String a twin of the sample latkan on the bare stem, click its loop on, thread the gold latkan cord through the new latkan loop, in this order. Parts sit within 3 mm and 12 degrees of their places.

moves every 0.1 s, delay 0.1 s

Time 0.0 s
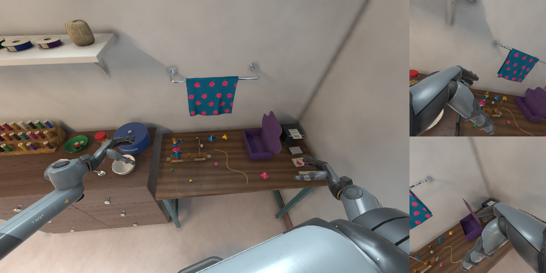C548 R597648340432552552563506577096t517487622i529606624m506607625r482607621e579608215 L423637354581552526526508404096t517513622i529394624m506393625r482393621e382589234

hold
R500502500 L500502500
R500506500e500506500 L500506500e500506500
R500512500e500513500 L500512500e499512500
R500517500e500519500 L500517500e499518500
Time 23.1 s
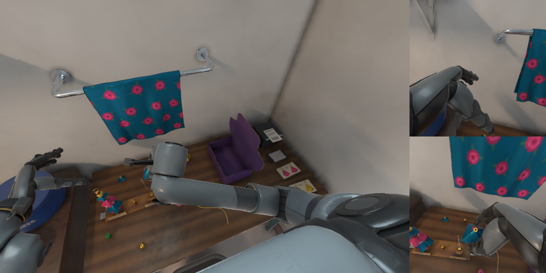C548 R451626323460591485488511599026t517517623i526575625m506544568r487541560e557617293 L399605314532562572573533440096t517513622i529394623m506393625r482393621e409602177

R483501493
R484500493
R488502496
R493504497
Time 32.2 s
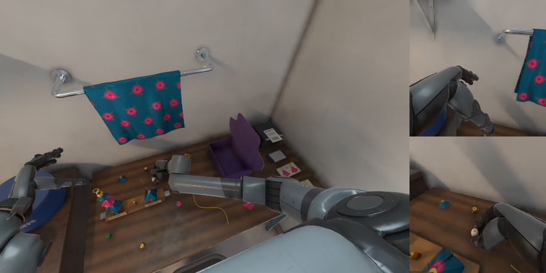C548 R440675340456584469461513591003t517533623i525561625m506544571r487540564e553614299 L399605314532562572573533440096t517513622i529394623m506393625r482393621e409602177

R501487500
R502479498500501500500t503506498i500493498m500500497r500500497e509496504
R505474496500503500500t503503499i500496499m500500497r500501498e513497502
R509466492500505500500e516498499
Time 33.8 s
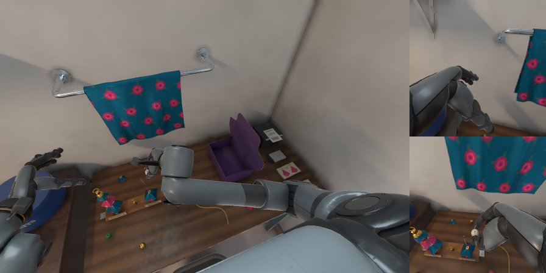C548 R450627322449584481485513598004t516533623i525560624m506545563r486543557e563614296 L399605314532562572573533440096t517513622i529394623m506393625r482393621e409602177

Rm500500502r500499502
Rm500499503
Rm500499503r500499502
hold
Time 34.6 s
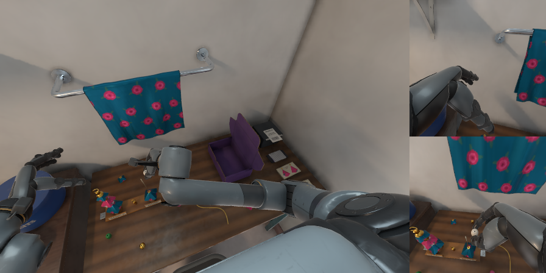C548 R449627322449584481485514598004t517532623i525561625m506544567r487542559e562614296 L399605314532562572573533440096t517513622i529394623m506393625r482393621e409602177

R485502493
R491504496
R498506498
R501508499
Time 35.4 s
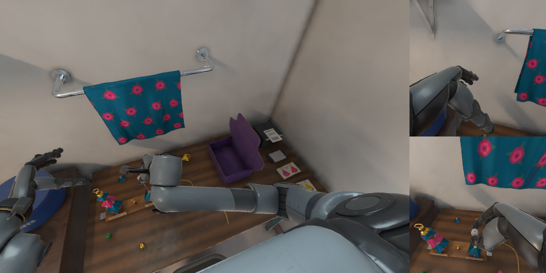C548 R443631319449584480485514598004t517532623i525561625m506544567r487542559e557616294 L399605314532562572573533440096t517513622i529394623m506393625r482393621e409602177

hold
R500500500
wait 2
R500509500
R500519500e504501497
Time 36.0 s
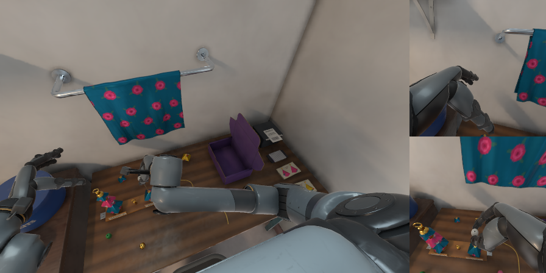C548 R443632319449584481485514598004t517532623i525561625m506544567r487542559e558616294 L399605314532562572573533440096t517513622i529394623m506393625r482393621e409602177

R501526500e506501496
R501528500e505502494
R500529500500501500500e504503493
R500529500
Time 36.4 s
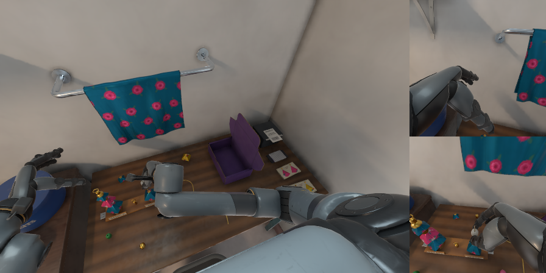C548 R443642319449584480485514598004t517532623i525561625m506544567r487542559e560617292 L399605314532562572573533440096t517513622i529394623m506393625r482393621e409602177

R500527500
R501524500
R501518500
R500511500
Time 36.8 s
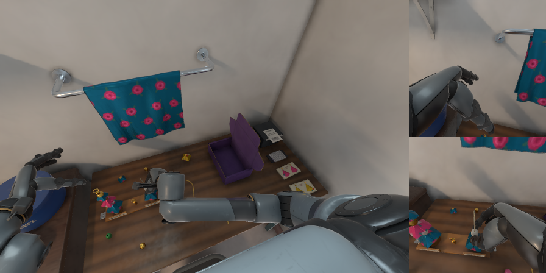C548 R443654319449584481486514598004t517532623i525561625m506544567r487542559e560618289 L399605314532562572573533440096t517513622i529394623m506393625r482393621e409602177

R500505500
hold
R500500500
hold
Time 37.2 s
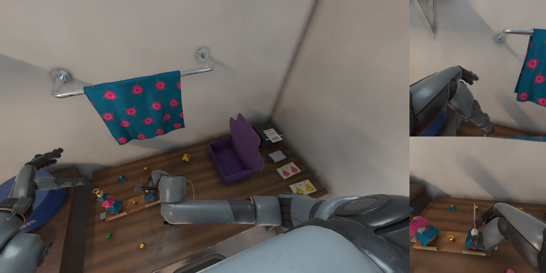C548 R443657319449584481486514598004t517532623i525561625m506544567r487542559e560619288 L399605314532562572573533440096t517513622i529394623m506393625r482393621e409602177

Rt500503499
Rt500501500i500499500
Rt500499500i500501500
Rt500499500i500502500
Rt500498500i500502500
Rt500498500i500503500
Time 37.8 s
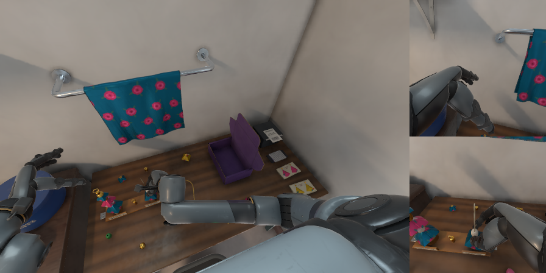C548 R443657319449584481486514598006t517531623i525562625m506544567r487542559e560619288 L399605314532562572573533440096t517513622i529394623m506393625r482393621e409602177

Rt500494500i500506500m500500501r500500501
Rt500492500i501507500m500500504r500499504
Rm500500506r500499505
Rm500500506r500499505
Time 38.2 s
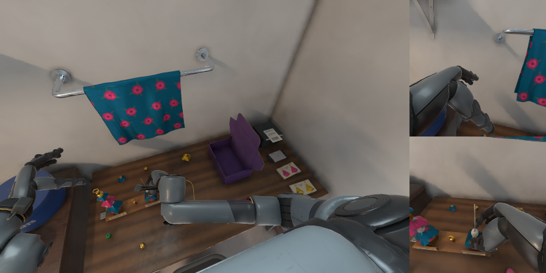C548 R443657319449584481486514598014t517526623i525568625m506544568r487541561e560619288 L399605314532562572573533440096t517513622i529394623m506393625r482393621e409602177

hold
Rm500500502r500500502
hold
Rr500500501
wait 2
R508495503t500494500i501506500
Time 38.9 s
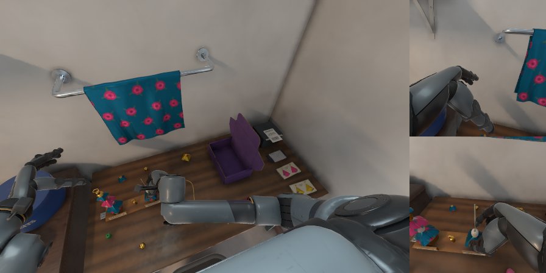C548 R443657319449584481486514598019t517522623i526571625m506544574r487540566e560619288 L399605314532562572573533440096t517513622i529394623m506393625r482393621e409602177

R517491506t500491500i501509500
R524491506500502500500e522495501
R529492504500504500500t500495500e524495497
R538495500500509499500e528497486
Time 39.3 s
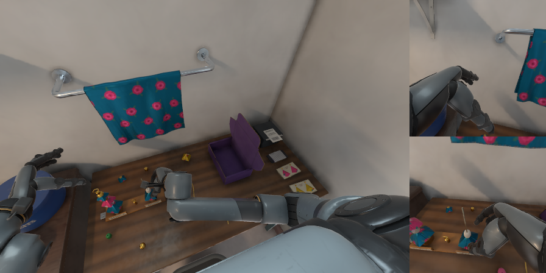C548 R448655321449584481486514598028t517516624i526577625m506544574r487540566e566617289 L399605314532562572573533440096t517513622i529394623m506393625r482393621e409602177

R546498496500514498500e532498477
R552500492499517498500e534497471
R554502491499517497500e534494469
R554504491500517497500e532491468
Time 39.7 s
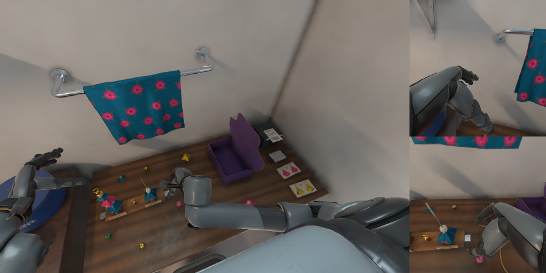C548 R468652320448585490506515599032t517513624i527580625m506544574r487540566e580616280 L399605314532562572573533440096t517513622i529394623m506393625r482393621e409602177

R553505491500517497500e531488468
R553506490500517497500e530485468
R552506490500517498500e528482469
R553507490500517498500e526480470
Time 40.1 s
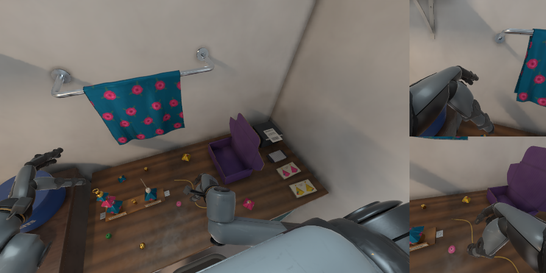C548 R491654317450587503531515594032t517513624i527580625m506544574r487540566e594610266 L399605314532562572573533440096t517513622i529394623m506393625r482393621e409602177

R553508491499517497500e524479471
R552509492499517497500e521477473
R552510492500517497500e519476475
R552511491500517497500e517476476
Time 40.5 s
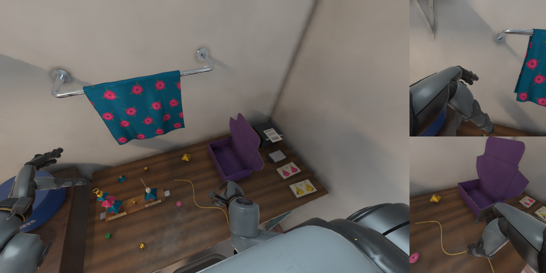C548 R514658314455588514554514583032t517513624i527580625m506544574r487540566e605601254 L399605314532562572573533440096t517513622i529394623m506393625r482393621e409602177

R552511491500517497500e515476478
R550511492500517498500e512477481
R546511493500516498500e509480484
R535508495500512498500
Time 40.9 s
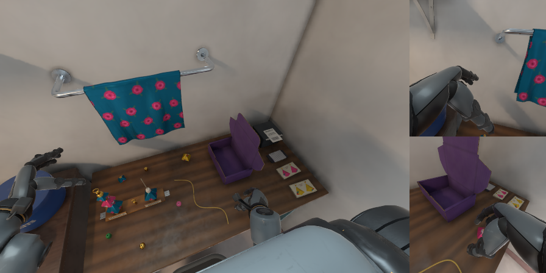C548 R537662311462590524573513567032t517513624i527580625m506544574r487540566e612590244 L399605314532562572573533440096t517513622i529394623m506393625r482393621e409602177

R524505497500508498500
R512503498
hold
hold
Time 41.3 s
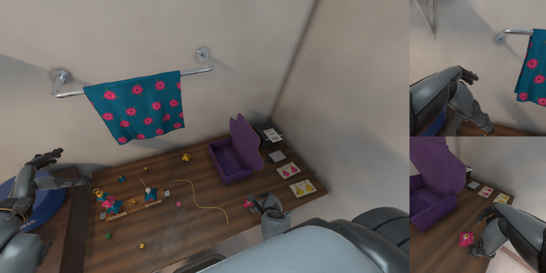C548 R548665309468590528581512557032t517513624i527580625m506544574r487540566e614585240 L399605314532562572573533440096t517513622i529394623m506393625r482393621e409602177

hold
hold
R496508504
R492516508500501500500
R492519508
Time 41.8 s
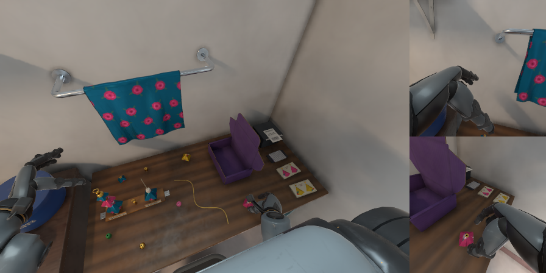C548 R548666309468590528581511557032t517513624i527580625m506544574r487540566e613587240 L399605314532562572573533440096t517513622i529394623m506393625r482393621e409602177

R494519505e493514506
R497515502
R499510501
R500505500
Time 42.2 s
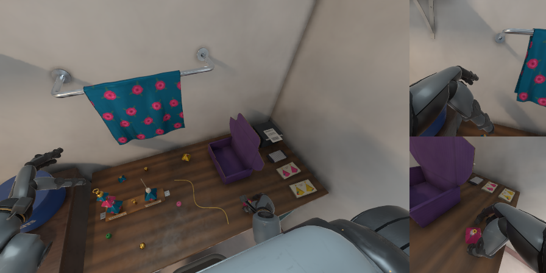C548 R545674312468590528582511556032t517513624i527580625m506544574r487540566e610593242 L399605314532562572573533440096t517513622i529394623m506393625r482393621e409602177

hold
hold
hold
Ri500501501
hold
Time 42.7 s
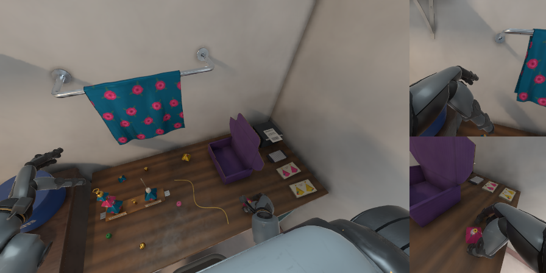C548 R545675312468590529582511556032t517513623i526579625m506544574r487540566e609594242 L399605314532562572573533440096t517513622i529394623m506393625r482393621e409602177

hold
Rt500506500i499495500
R500501500t500505500
R500500499t500505500
R500500499t500504500i499494500
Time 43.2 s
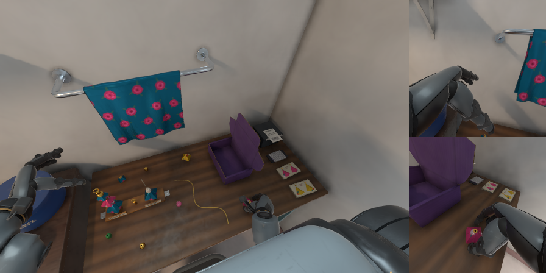C548 R545675312468590529582511556027t517517624i526576625m506544574r487540566e609594242 L399605314532562572573533440096t517513622i529394623m506393625r482393621e409602177

Rt500504500i499494500
Ri499494500
Rt500504500i499493500
Rt500501500i500496499
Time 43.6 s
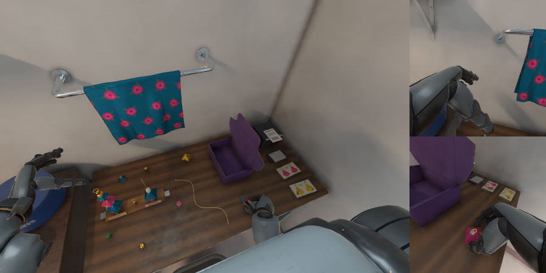C548 R545675312468590528582511556021t517520624i526571626m506544574r487540566e609594242 L399605314532562572573533440096t517513622i529394623m506393625r482393621e409602177

Rt501505499i500494498m500500499r500500499
Rt501507499i500493498m500500497r500500497
Rt501508499
Rm500500497r500500497
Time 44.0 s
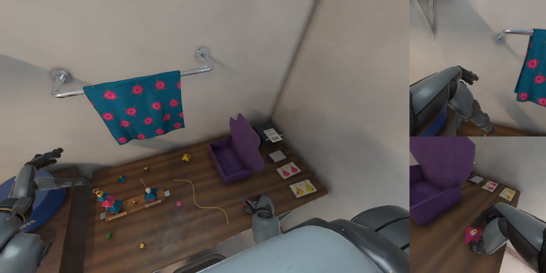C548 R545675312468590528582511556020t517520624i526569625m506544573r487540565e609594242 L399605314532562572573533440096t517513622i529394623m506393625r482393621e409602177

R500499500i500493499m500500497r500500497
R499492500m500500497
R497485500500499500500m500500497r500500497
R486482501500496500500m500500497r500501498
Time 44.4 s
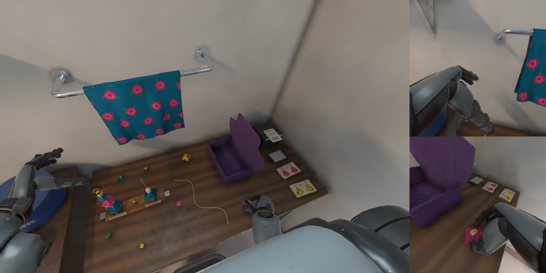C548 R545674312468590528582511556020t516521624i526569625m506544569r487540562e609593242 L399605314532562572573533440096t517513622i529394623m506393625r482393621e409602177

R474482503500494500500r500501498e496508508
R466481504500492500500m500501498e492515512
R461481504500491500500e488519513
R459481504500490500500e485521514
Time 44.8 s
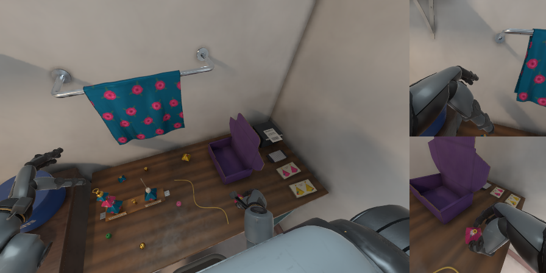C548 R533664313466591525576511564020t516521624i526569625m506544566r487541559e608596245 L399605314532562572573533440096t517513622i529394623m506393625r482393621e409602177

R460481504500490500500e483521515
R460481504499491500500e481522516
R460481504499491500500e479521517
R459481504500490500500e477521519
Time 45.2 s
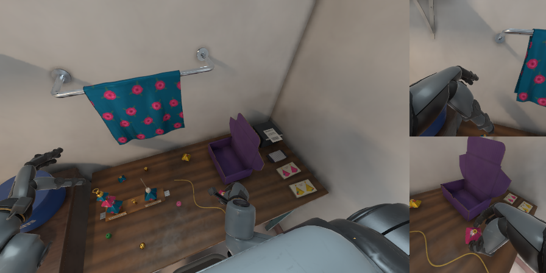C548 R515656315463591520566511574020t516521624i526569625m506545566r487541559e601606251 L399605314532562572573533440096t517513622i529394623m506393625r482393621e409602177

R460481504500490501500e476520520
R460480504500490501500e473519521
R460481504500490500500e470517521
R460481504500491500500e468516522
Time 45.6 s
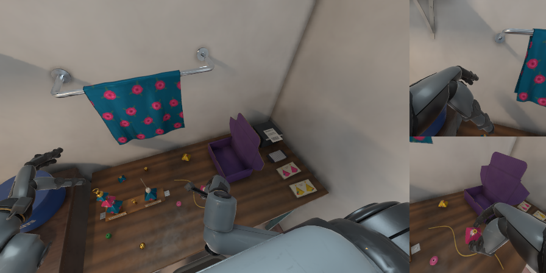C548 R498647316460591514554511583020t516521624i526569625m506545566r487541559e590614260 L399605314532562572573533440096t517513622i529394623m506393625r482393621e409602177

R459481504499491501500e467514523
R460481504499490500500
R460480504500490500500
R460480504500490501500
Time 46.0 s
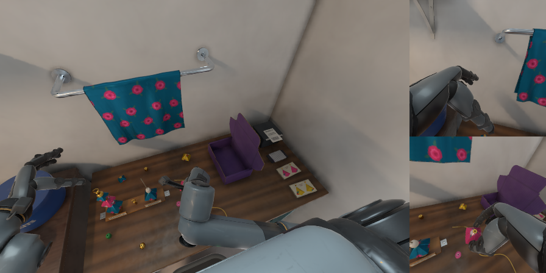C548 R480639317459591508541511590020t516521624i526569625m506545566r487541559e575621270 L399605314532562572573533440096t517513622i529394623m506393625r482393621e409602177

R460480504500490501500e465503523
R460481504500491500500r500501499e464500523
R462482504500491500500e465498520
R469485503500493501500e473497515
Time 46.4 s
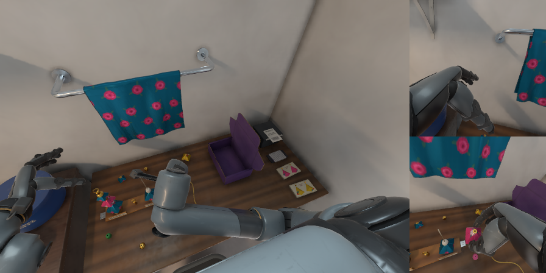C548 R462631318458591502528511595020t516521624i526569625m506545566r487542559e559623279 L399605314532562572573533440096t517513622i529394623m506393625r482393621e409602177

R479489502500495501500m500499501r500500501
R490494501
hold
Rm500500501r500499501
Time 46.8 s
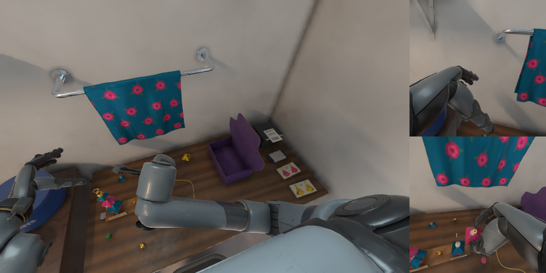C548 R455627319458591500522511597020t516521624i526569625m506544566r487542559e550621284 L399605314532562572573533440096t517513622i529394623m506393625r482393621e409602177

hold
hold
R493500501
R486500501
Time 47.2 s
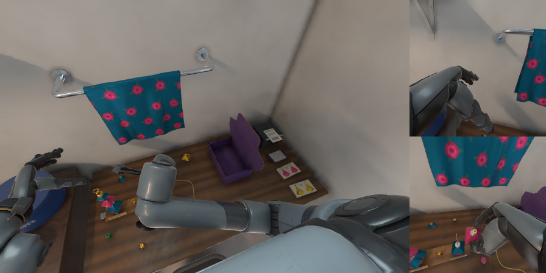C548 R454627319457590500522511597020t516521624i526569625m506544567r487541560e550622284 L399605314532562572573533440096t517513622i529394623m506393625r482393621e409602177

R482500501
R482500501
R483501501
R486502500
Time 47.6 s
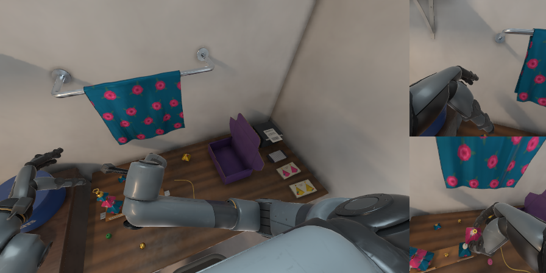C548 R447627320458591500522511597020t516521624i526569625m506544567r487541560e544621285 L399605314532562572573533440096t517513622i529394623m506393625r482393621e409602177

R492503500
R497505500
R500507500
R501507500
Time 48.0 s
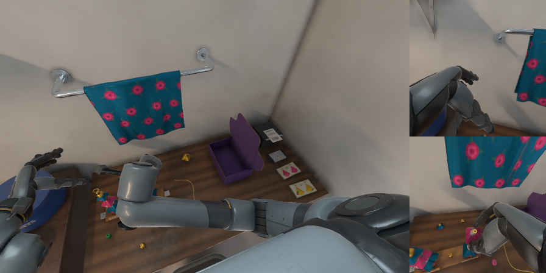C548 R444629320457590500522511597020t516521624i526569625m506544567r487541560e540620285 L399605314532562572573533440096t517513622i529394623m506393625r482393621e409602177

R501507500
R500507500
hold
hold
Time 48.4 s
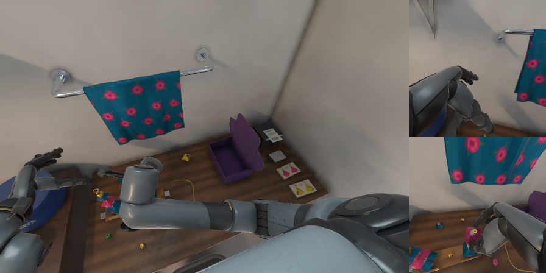C548 R444632320457590500522511597020t516521624i526569625m506544567r487541560e541621285 L399605314532562572573533440096t517513622i529394623m506393625r482393621e409602177

hold
R501510500e504500502
R501520500
R500526500
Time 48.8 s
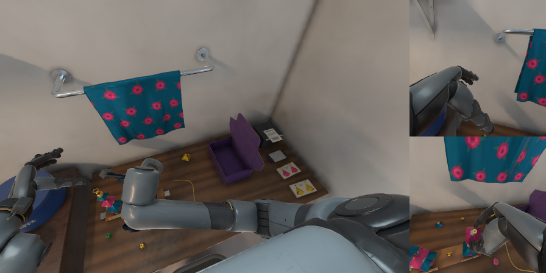C548 R444635320458591500522511597020t516521624i526569625m506544567r487541560e542621285 L399605314532562572573533440096t517513622i529394623m506393625r482393621e409602177

R500528500
R500529500
R501526500
R501518500
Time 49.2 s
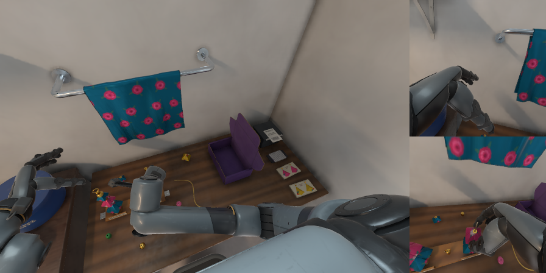C548 R444647320458591500522511597020t516521624i526569625m506544567r487541560e545622283 L399605314532562572573533440096t517513622i529394623m506393625r482393621e409602177

R500511500e503499502
R500505500
hold
R500501500
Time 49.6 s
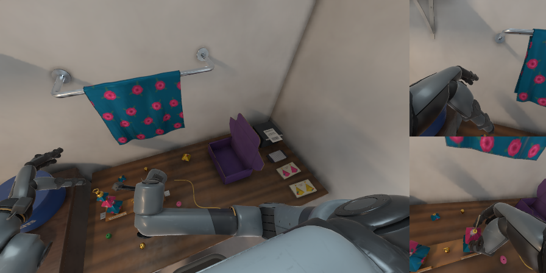C548 R444651320457590500522511597020t517520624i526569625m506544567r487541560e547622283 L399605314532562572573533440096t517513622i529394623m506393625r482393621e409602177

hold
Rt501506499i500495499
Rt500502500i500498500
Rt500499500i500501500
Rt500499500i500501500
Rt500498500i500502500
Rt500498500i500503500
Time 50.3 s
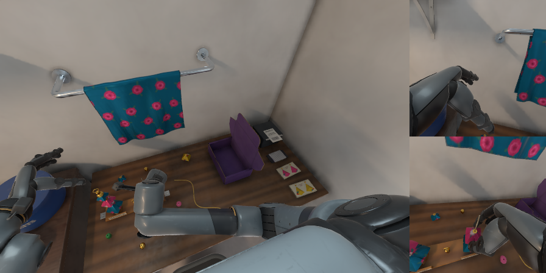C548 R443651320457590500522511597022t517519624i526570625m506544567r487541560e547622283 L399605314532562572573533440096t517513622i529394623m506393625r482393621e409602177

R500500500t500494500i501508500m500500501r500500501
Rt500491500i501510500m500500504r500499504
Rt500494500i501507500m500500505r500499505
Rt500499500i500502500m500500505r500499505
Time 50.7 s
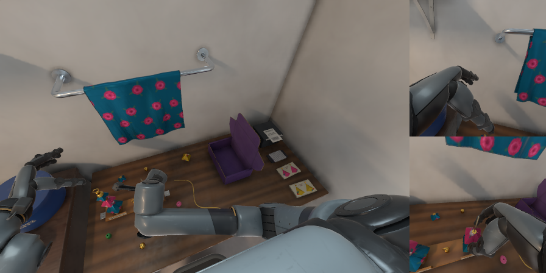C548 R444651320457590500522511597031t517514624i526577625m506544569r487541561e547622283 L399605314532562572573533440096t517513622i529394623m506393625r482393621e409602177

Rm500500504r500500503
hold
hold
R508497500
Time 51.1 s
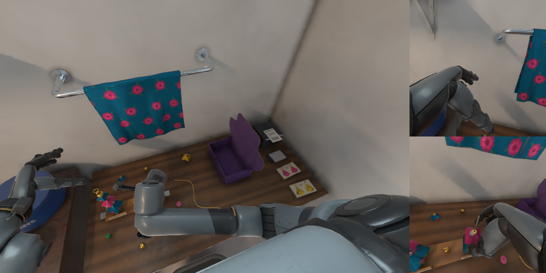C548 R444651320457590500522511597033t517512624i527580625m506544574r487540566e547622283 L399605314532562572573533440096t517513622i529394623m506393625r482393621e409602177

R517495500
R522494500
R523494502500499500500r500500501
R520497510499497502500
